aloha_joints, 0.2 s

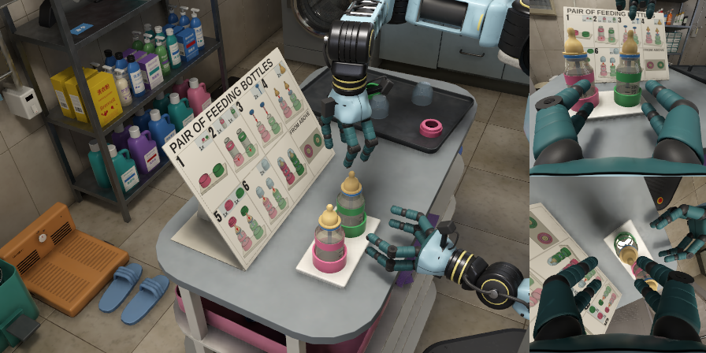R joints 93 49 -83 111 95 -98 -44, 437 -169 203, 1 0 -100, -29 96 0, 50, tips 19 -34 131, 19 33 131, -19 33 131, -19 -32 131. L joints -13 22 -43 114 -18 2 114, 388 -62 72, 67 -74 1, -74 -67 0, 72, tips 19 44 131, 19 -44 131, -19 -44 131, -19 44 131. Torso joints 747. Base. Camera 680 620 832, -8 -76 -64, -98 16 -7
[-0.231, 0.389, -0.757, 1.985, -0.312, 0.032, 1.997, 0.64, 0.019, 0.044, 0.131, 0.019, -0.044, 0.131, -0.019, -0.044, 0.131, -0.019, 0.044, 0.131, 1.624, 0.855, -1.447, 1.942, 1.657, -1.704, -0.771, 0.45, 0.019, -0.034, 0.131, 0.019, 0.033, 0.131, -0.019, 0.033, 0.131, -0.019, -0.032, 0.131, 0.747, 0.000, 0.000, 0.000]

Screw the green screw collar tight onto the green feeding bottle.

[-0.259, 0.312, -0.782, 1.963, -0.343, 0.014, 1.951, 0.65, 0.019, 0.045, 0.131, 0.019, -0.044, 0.131, -0.019, -0.044, 0.131, -0.019, 0.044, 0.131, 1.593, 1.106, -1.431, 2.088, 1.652, -1.707, -0.912, 0.47, 0.019, -0.035, 0.131, 0.019, 0.034, 0.131, -0.019, 0.035, 0.131, -0.019, -0.034, 0.131, 0.747, 0.000, 0.000, 0.000]
